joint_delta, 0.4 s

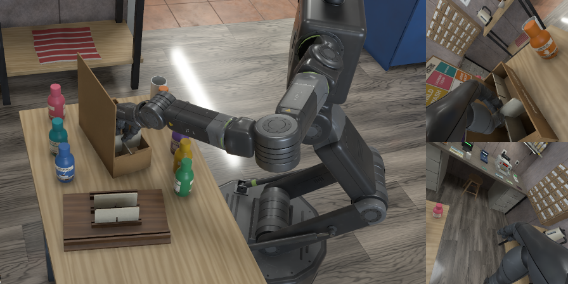R joints 118 19 -79 86 -102 96 -115, 517 -31 382, 0 0 -100, 100 0 0, 96, tips 15 -12 123, 21 106 124, 4 106 125, -13 107 122, -28 104 102. L joints 107 77 -119 106 99 -30 -30, 483 341 82, 23 5 -97, -66 74 -12, 0, tips 14 -39 124, 24 -52 126, 5 -54 125, -10 -43 56, -22 -42 51. Torso joints 274. Base. Camera 238 1414 1117, 1 -73 -68, -98 -14 14

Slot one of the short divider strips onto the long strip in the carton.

R500500500500500500500500 L501500500501500498501506t500503500i500496500m500497500r500500500l500500500 B500500500
